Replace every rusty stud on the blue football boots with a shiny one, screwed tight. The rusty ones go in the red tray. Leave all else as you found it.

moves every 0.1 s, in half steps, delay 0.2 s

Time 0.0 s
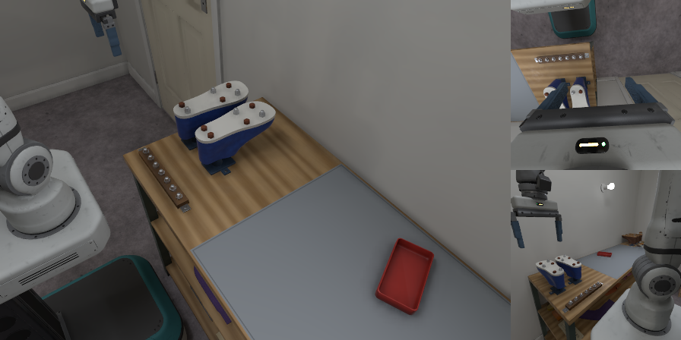C547 R410619470500600500442500582110e377539384

hold
B500500494
B499500482
B498500468
B498500464
B499500473
B499500483
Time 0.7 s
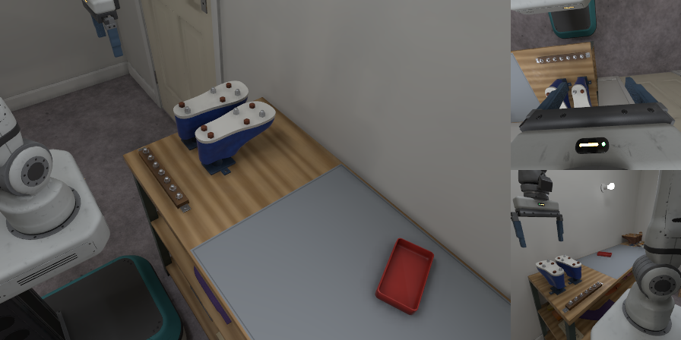C547 R412619469500600500444500583110e377539384

B499500488
B500500489
B500500489
B500500488
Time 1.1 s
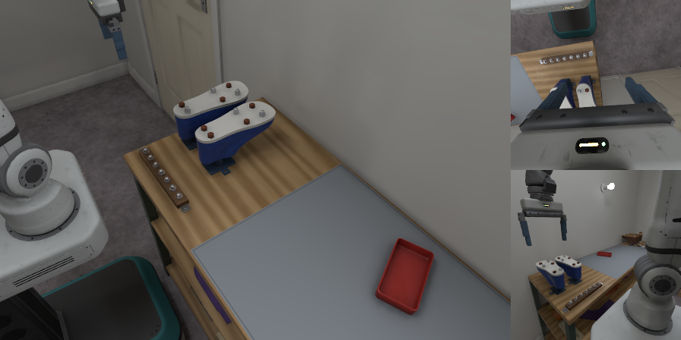C547 R415619466500600500448500585110e377539383

B499500487
B499500485
B499500484
B499500482
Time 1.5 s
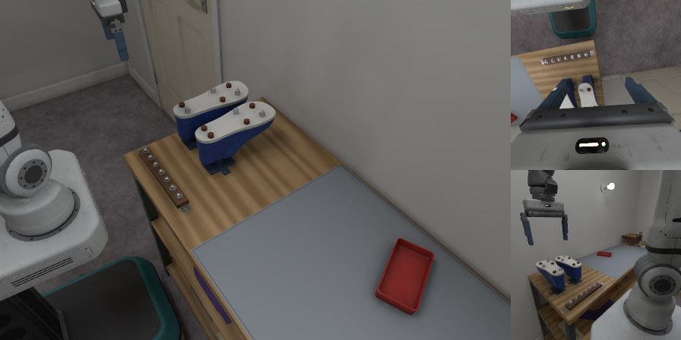C547 R416619466500600500449500586110e377539383

B499500480
B499500478
B499500476
B499499475
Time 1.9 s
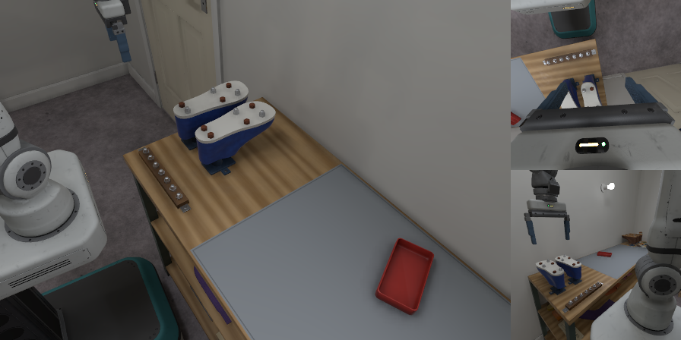C547 R419619464500600500452500588110e377539382

B499499474
B499499473
B499499472
B499499472
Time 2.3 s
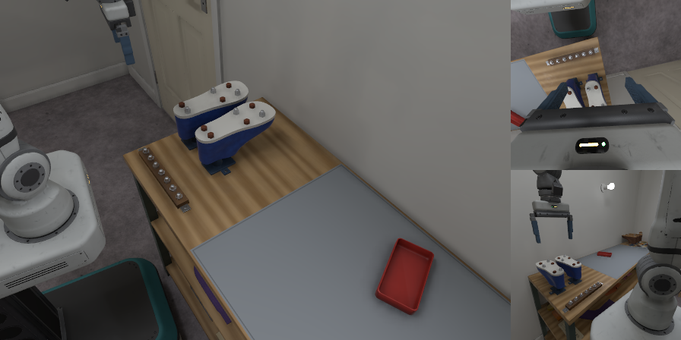C547 R422619461500600500456500590110e377539382

B499499471
B499499471
B499499471
B499499471
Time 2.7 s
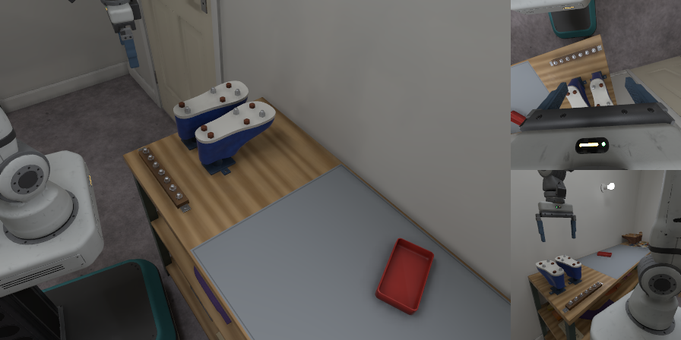C547 R426619458500600500461500592110e377539381

B498499471
B498499472
B499499472
B499499474
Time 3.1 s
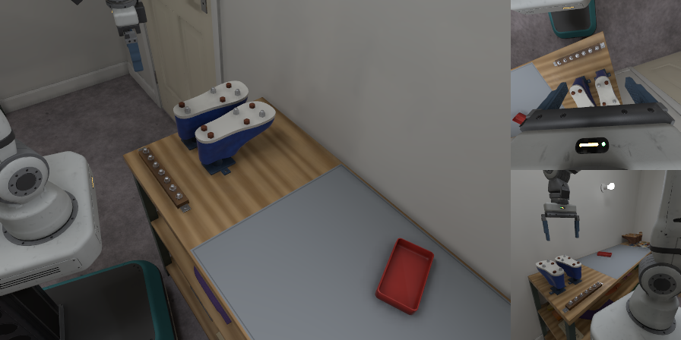C547 R430619455500600500465500594110e377539380

B499499475
B499499476
B499499478
B499499480
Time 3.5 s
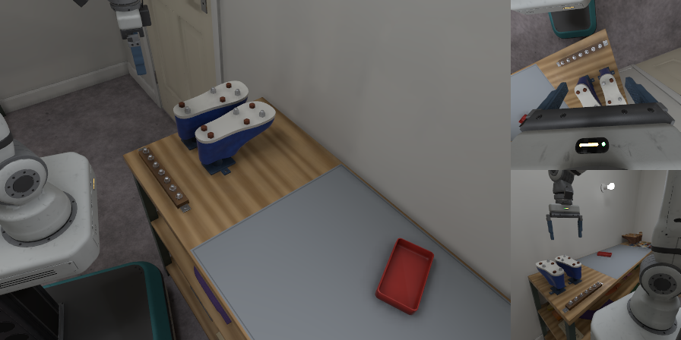C547 R433619451500600500469500595110e376539379

R500500500 B500499481
B500499483
R500500500 B499499485
B499499488
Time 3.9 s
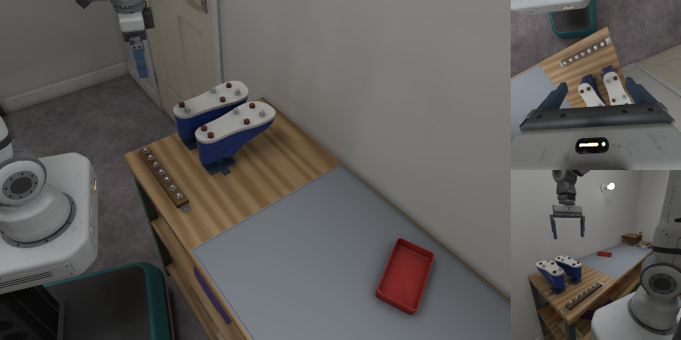C547 R436619448500600500473500596110e376539378

B500498489
hold
hold
hold
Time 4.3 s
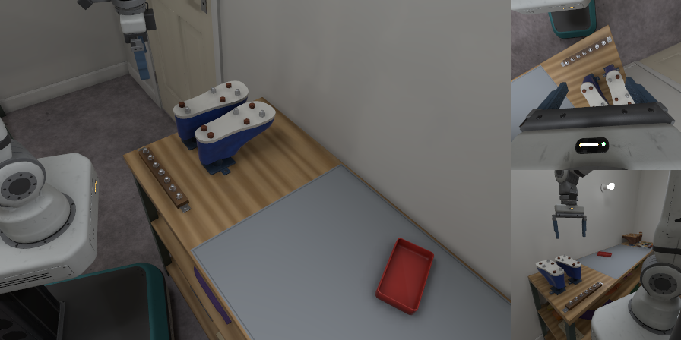C547 R437619446500600500475500597110e376539378

hold
hold
B500500500
hold
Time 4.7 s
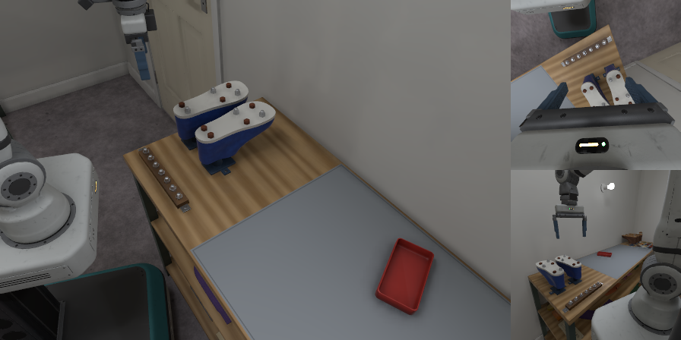C547 R437619446500600500476500597110e376539378

hold
hold
hold
hold
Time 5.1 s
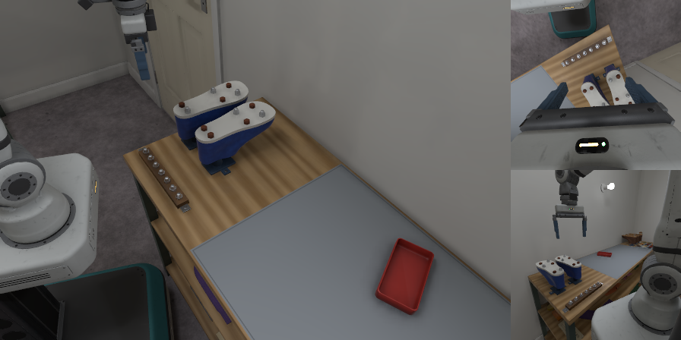C547 R437619446500600500476500597110e376539378

hold
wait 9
B493500493
B482500480
B471501463
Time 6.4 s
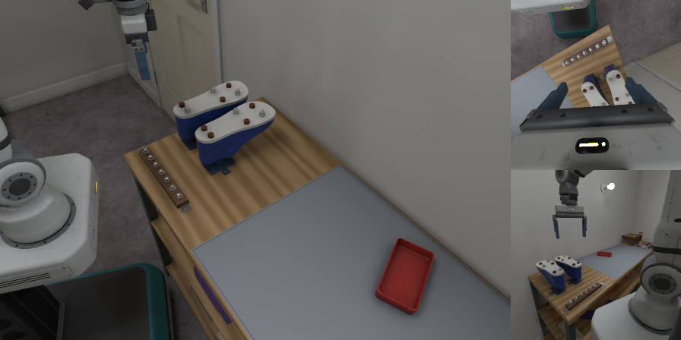C547 R437619446500600500476500597110e376539378

R496498497 B464502448
B463502440
B469502443
B481502455
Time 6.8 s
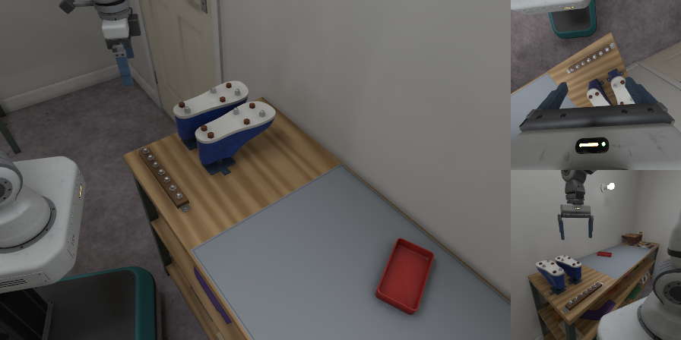C547 R429619439500600500482500598110e365539375

B493503468
B499505478
B499505475
B498505466
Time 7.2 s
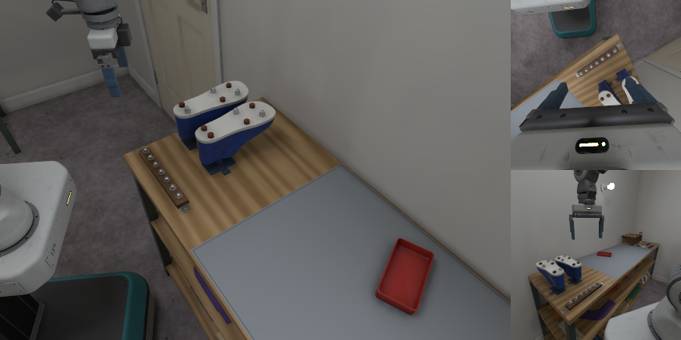C547 R428619429500600500490500599110e357539371

B496505455
B496505445
B496505435
R502500498 B495505424
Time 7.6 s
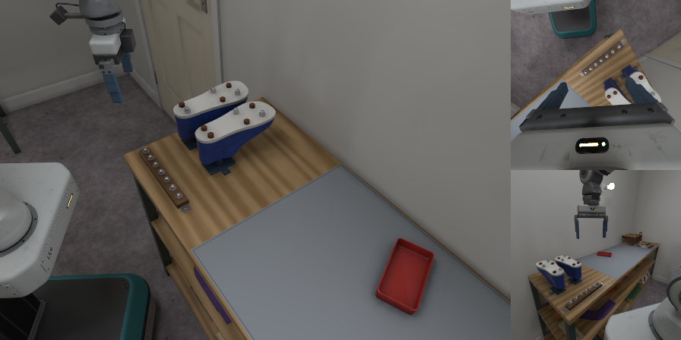C547 R431619423500600500497500600110e356539370

B494506416
B494505409
B493505404
B492506398
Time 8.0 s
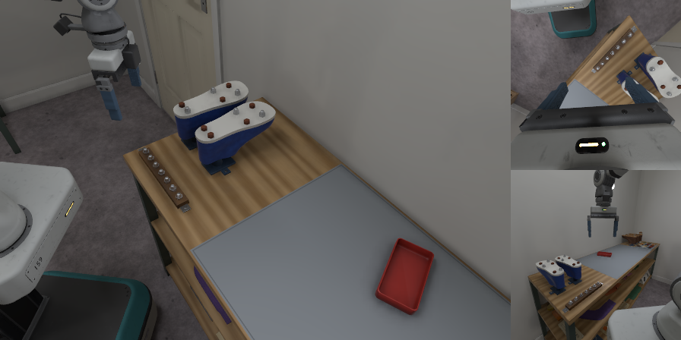C547 R436619408500600500514500599110e354539368

R498500502 B492506395
B494503393
B492506393
B491506398
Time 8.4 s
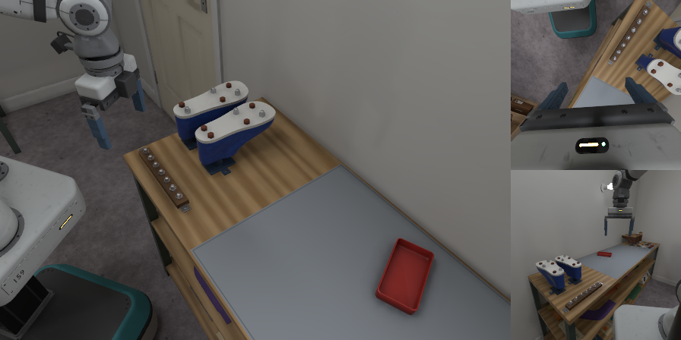C547 R439619388500600500534500594110e351539365

B494501407
B495503406
B494505411
B497501420
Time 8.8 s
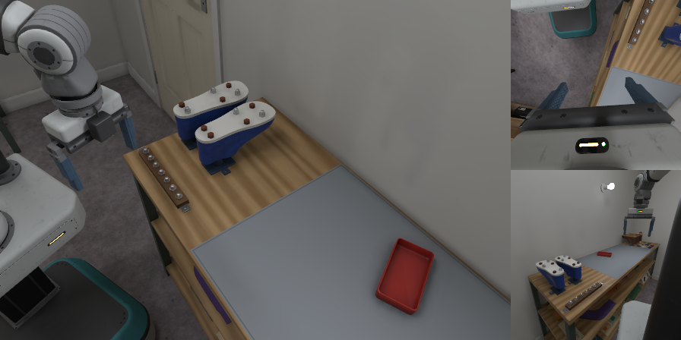C547 R437619362500600500557500583110e346539363

B498502423
R502500500 B497504430
B499501440
B499501446
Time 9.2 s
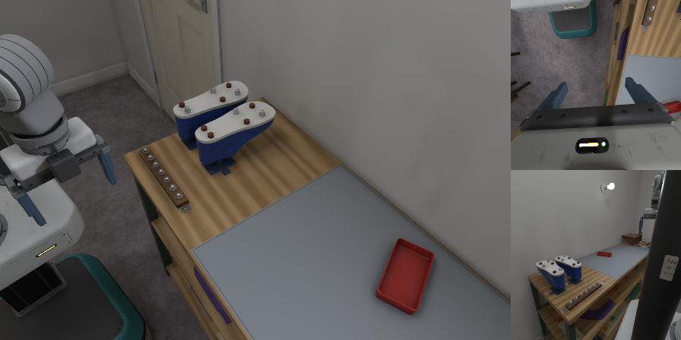C547 R431619342500600501574500568110e342539364

B498502455
B500501468
R500500498 B501501479
R500500500 B505501487
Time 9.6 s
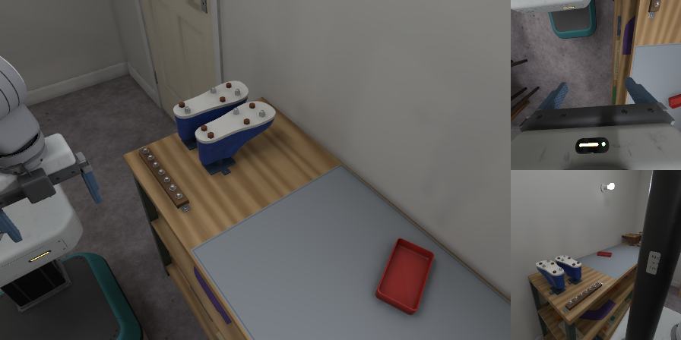C547 R426619333500600500580500559110e340539364

R501500506 B512501491
B522501493
B531501493
B538500493
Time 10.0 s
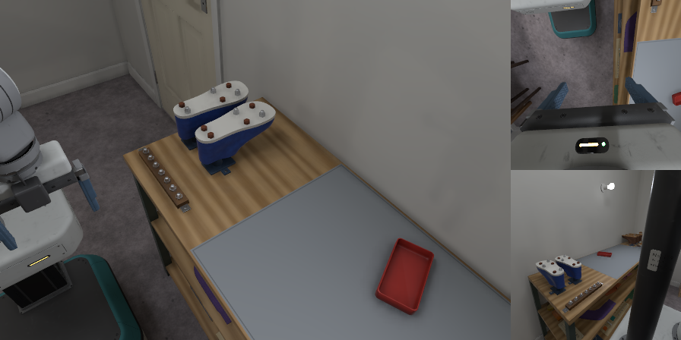C547 R427619330500600500581500558110e341539362

B543500493
B547500493
B549500494
B548499494
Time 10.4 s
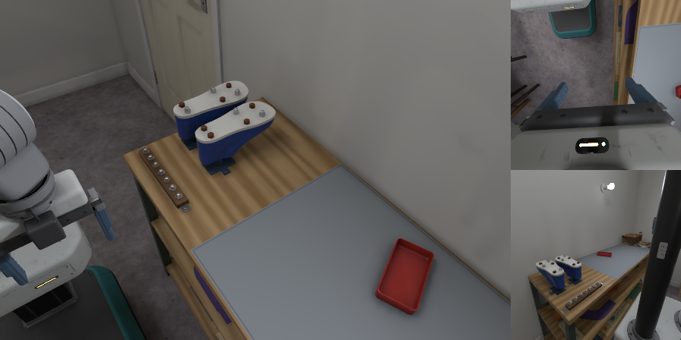C547 R437619315500600500581500558110e350539349

B544499494
B538499494
B531499494
B523499494
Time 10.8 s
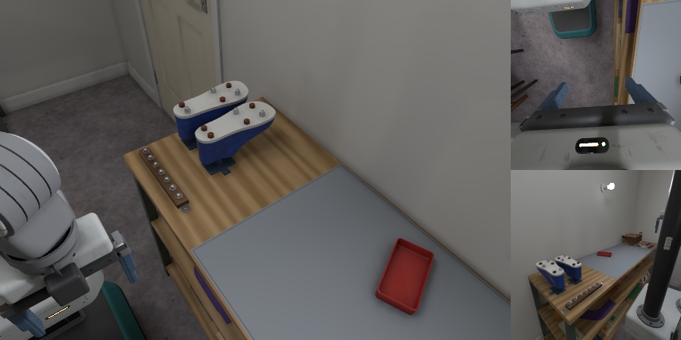C547 R449619298500600500581500558110e362539332

B513499495
B505499496
B502499501
B502499509
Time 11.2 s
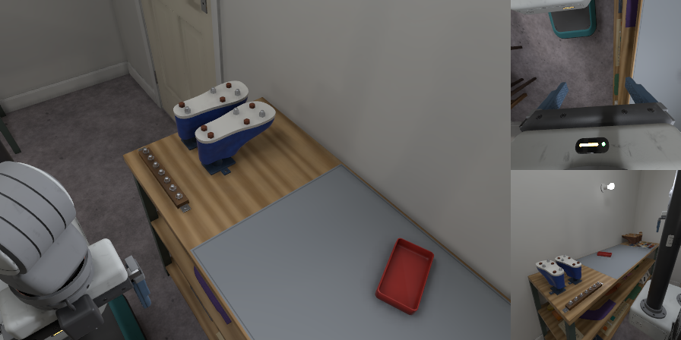C547 R454619292500600500581500558110e368539324

B503499519
B505499532
R500500502 B506499544
R502500502 B508500553
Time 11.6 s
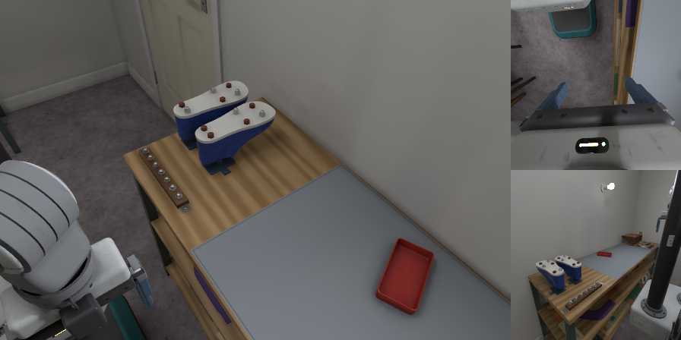C547 R455619292500600500581500559110e369539323

B509500562
B511500570
B512500577
B514501585
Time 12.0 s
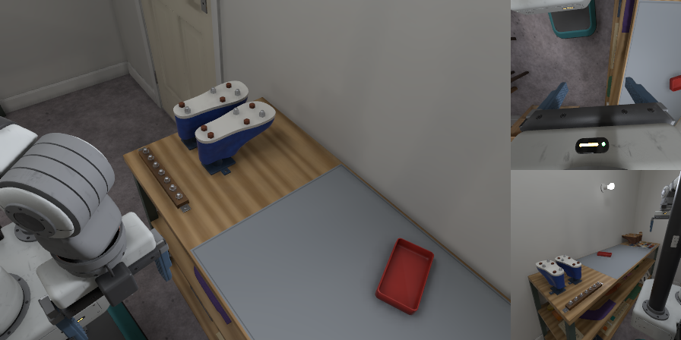C547 R460619300500600500575500566110e372539322

R502500500 B515501593
B515501599
R500500502 B516502605
R500500502500498500500 B517504609
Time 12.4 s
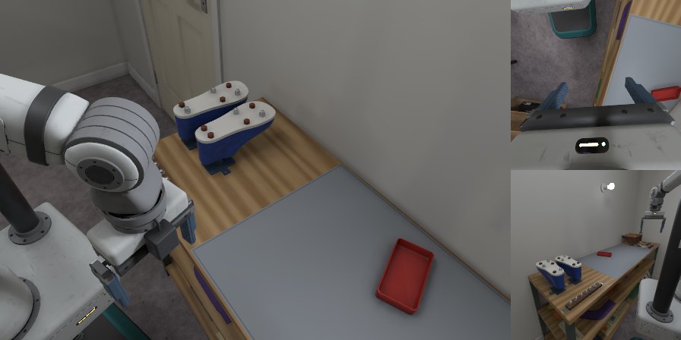C547 R469619312500600500563500578110e377539320

B517503612
B517504615
B518507615
B518506610
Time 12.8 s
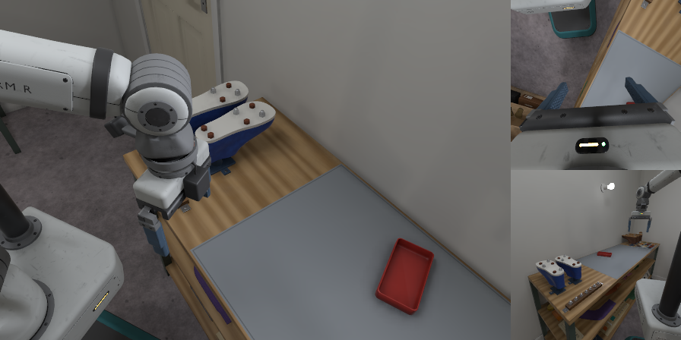C547 R475619336500600500539500592110e385539319

B515503605
B518508604
B519509595
B515503585
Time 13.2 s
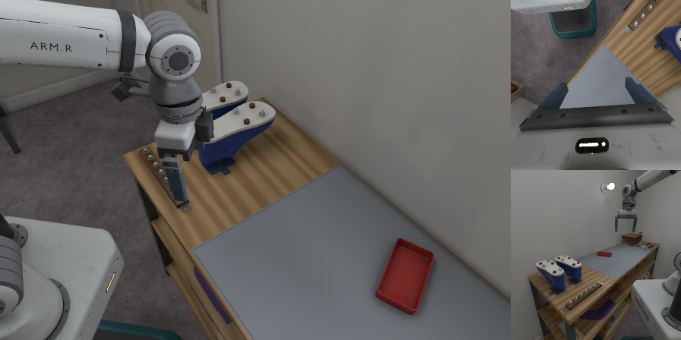C547 R474618363501600501511499599110e393539320

B516505590
B519509584
B515503573
B514504576
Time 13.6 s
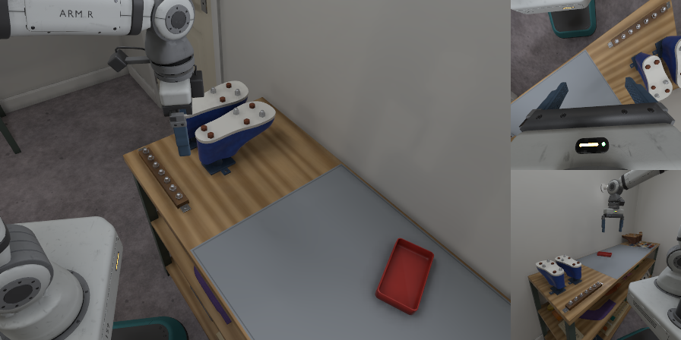C547 R470619389500600500485500599110e401539325

B516508570
B512504561
R498496487 B509502561
B510506557
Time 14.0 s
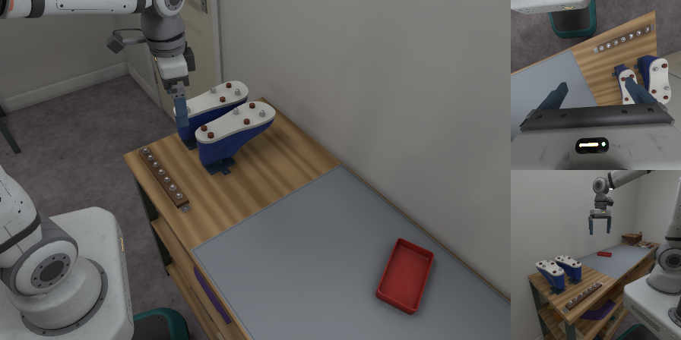C547 R462620407499600499465501594110e407539331

B508505553
R500500498500502500500 B506504549
B505506543
B504506537
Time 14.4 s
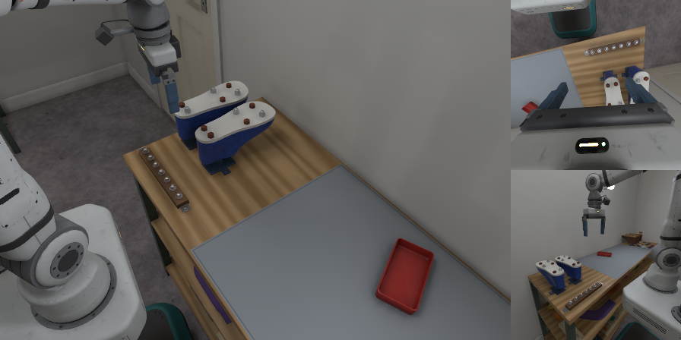C547 R453619416500600500451500587110e411539334

R502500500 B503506531
B502507524
B501507516
R502502500
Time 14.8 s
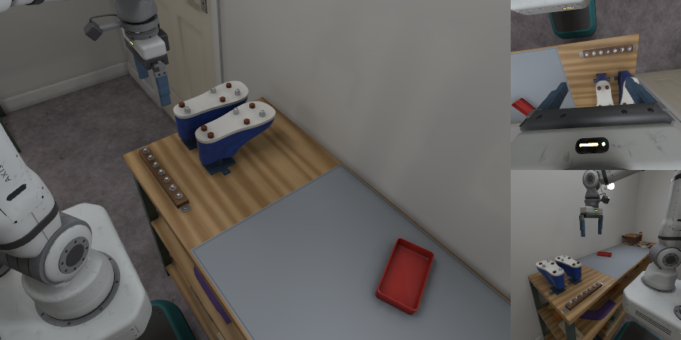C547 R448619421500600500445500583110e413539336

hold
hold
hold
hold
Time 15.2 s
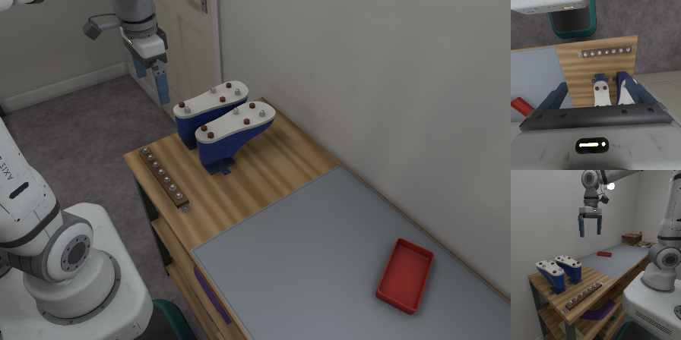C547 R447619422500600500443500582110e413539337

R517518509500512500460 B500500500
R533538521500526500460
R543550529500532500460
R543548529500534500500
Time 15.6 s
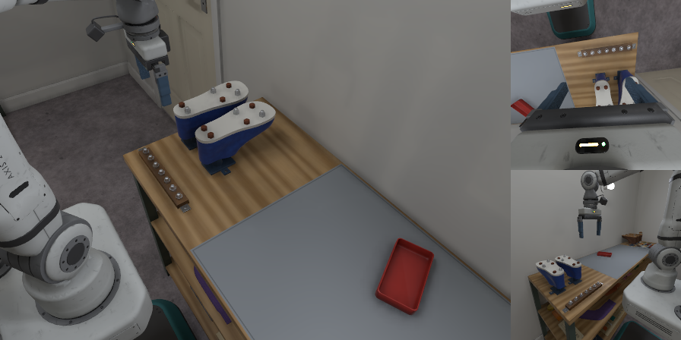C547 R448620422500600500446500584110e414539338

R544548527500536498460
R546550527500536498460
R545550529500536500460
R545550529502534500460
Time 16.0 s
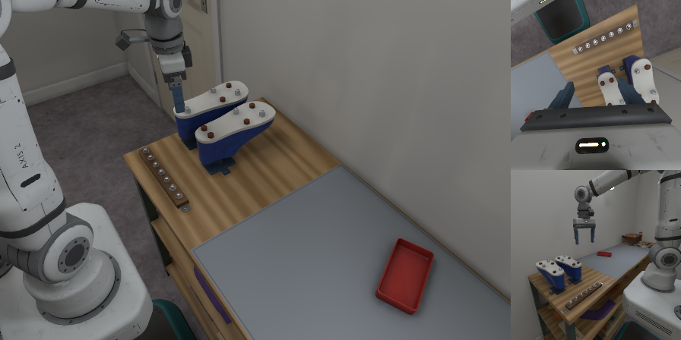C547 R458633429500600500473500596079e419540349

R545552529502534498461
R544548527500534498500
R536542523500530500500
R529534518500524500500
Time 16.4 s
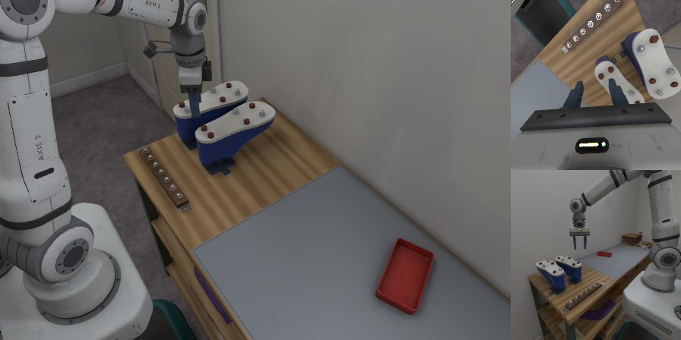C547 R468644435500600500499500600043e426543361

R517518509
hold
hold
hold
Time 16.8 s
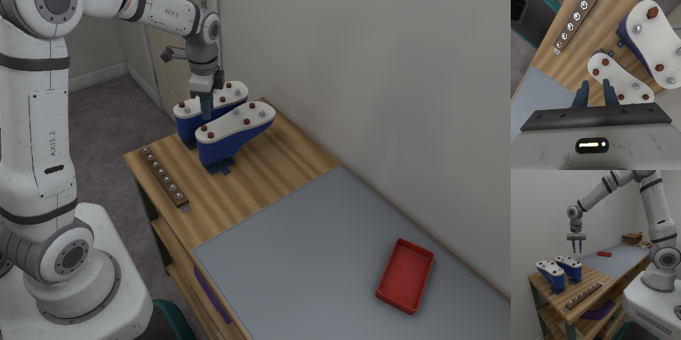C547 R474650439500600500513500599026e431546368

R500498500500536500500
R500498500500572500500
R500500500500584500500
R500500500500584500500
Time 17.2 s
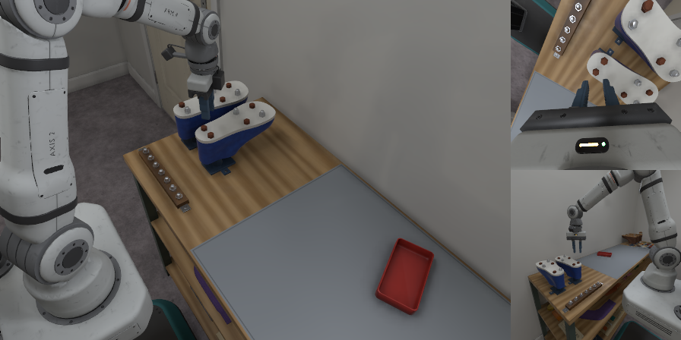C547 R473650439500600500531500595026e431546368

R500500500500584498500
R500502498500582498500
R498516498500566500500
R500532500500548500500
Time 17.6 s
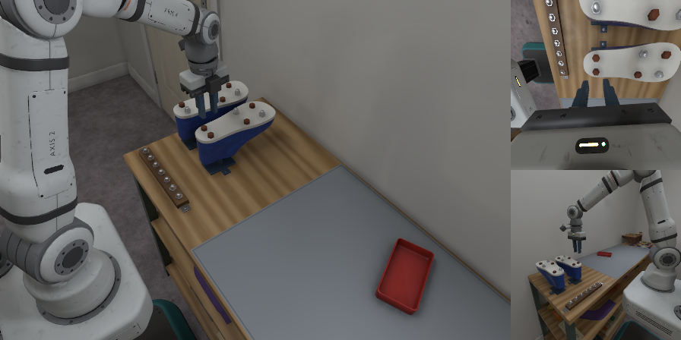C547 R474650439500600500581500559026e431546368

R500536500500540500500
R500530500500538500500
R500524498500538500500
R500518500500534500500
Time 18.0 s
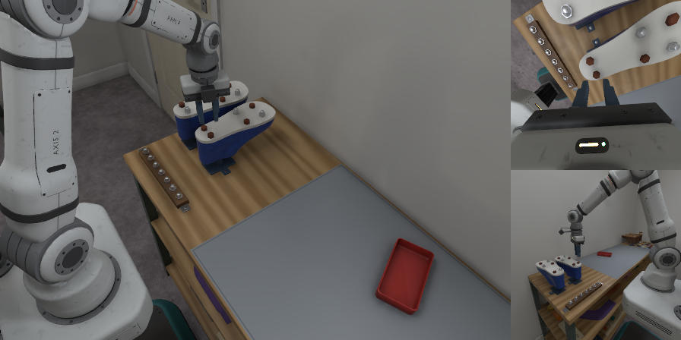C547 R473656439500600500597500525026e432547370

R500510500502522500500
hold
hold
hold
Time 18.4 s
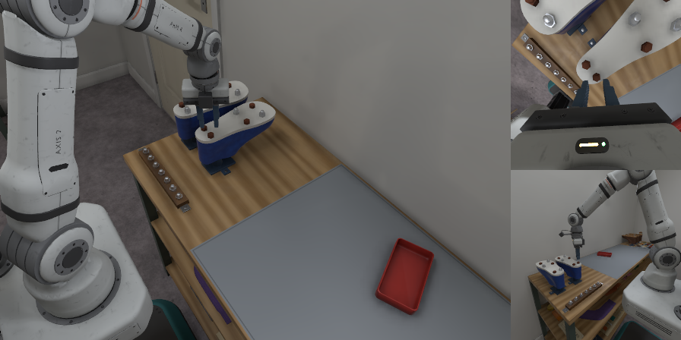C547 R473659439500600500600500505026e434548372

R500526500500498500500
R500552498500496500500
R500550500
R500530500
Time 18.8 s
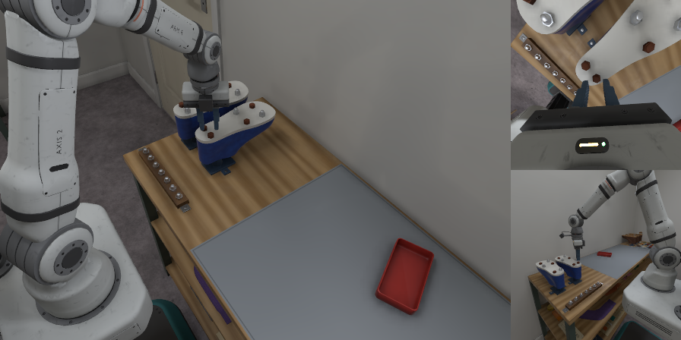C547 R473661438500600501600500505026e434548372

R500514500
R500506500
R500506500
hold
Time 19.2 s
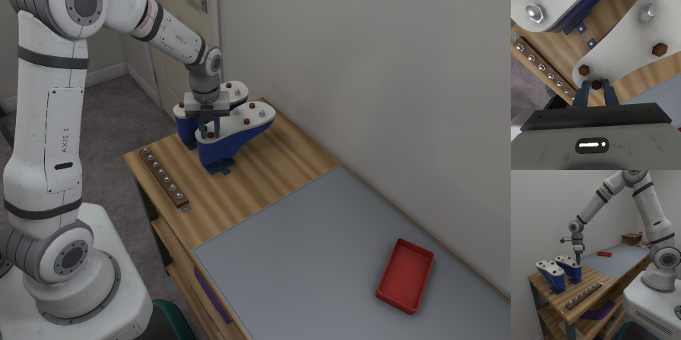C547 R474669438500600500600500507026e436550376

hold
R500500500
R500498500500500500474
R500496500
R500496500500498500500
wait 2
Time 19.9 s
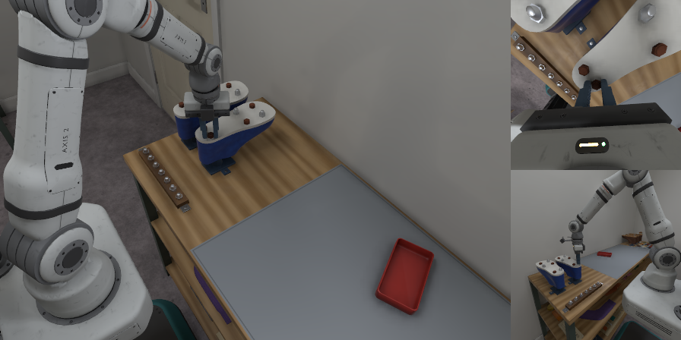C547 R474669438500600500600500507017e436550376

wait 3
R498498500500454500500
R498498500500410500500
R498498500500392500500
R498498500500390500500
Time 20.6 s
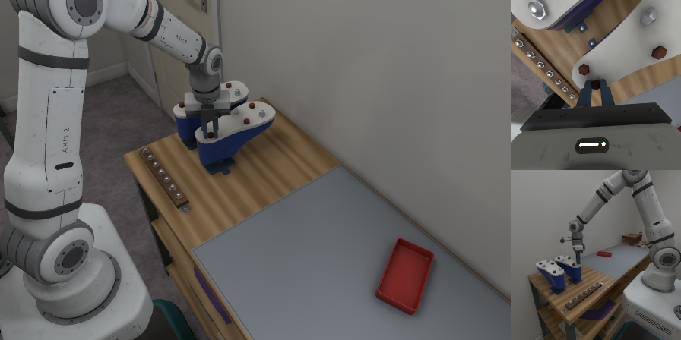C547 R474669438500600500598500520016e436550376

R498498500500390500500
R498498500500392500500
R498498500500392500500
R498498500498390500500
